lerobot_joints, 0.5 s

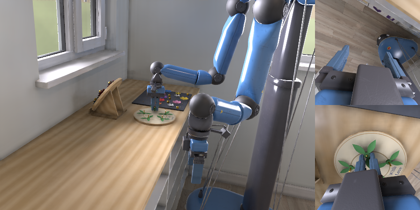R joints -1 4 97 0 -101 88, 461 -206 37, 0 0 -100, -100 -5 0, 15. L joints 47 3 107 0 -111 -47, 330 487 92, 0 0 -100, 0 -100 0, 94. Torso joints 713. Base. Camera 478 1282 603, -2 -94 -35, -100 0 6
{"right_j1.pos": -1.4, "right_j2.pos": 3.9, "right_j3.pos": 96.8, "right_j4.pos": 0.0, "right_j5.pos": -100.5, "right_j6.pos": 88.3, "right_grip.pos": 16, "left_j1.pos": 47.4, "left_j2.pos": 3.5, "left_j3.pos": 107.5, "left_j4.pos": 0.0, "left_j5.pos": -110.9, "left_j6.pos": -47.4, "left_grip.pos": 100, "t1.pos": 712.7, "forward.pos": 0.0, "left.pos": 0.0, "turn_left.pos": 0.0}

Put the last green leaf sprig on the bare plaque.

{"right_j1.pos": -1.4, "right_j2.pos": 3.9, "right_j3.pos": 94.8, "right_j4.pos": 0.0, "right_j5.pos": -98.5, "right_j6.pos": 88.3, "right_grip.pos": 32, "left_j1.pos": 47.4, "left_j2.pos": 3.5, "left_j3.pos": 107.4, "left_j4.pos": 0.0, "left_j5.pos": -110.9, "left_j6.pos": -47.4, "left_grip.pos": 100, "t1.pos": 712.7, "forward.pos": 0.0, "left.pos": -0.2, "turn_left.pos": 0.0}
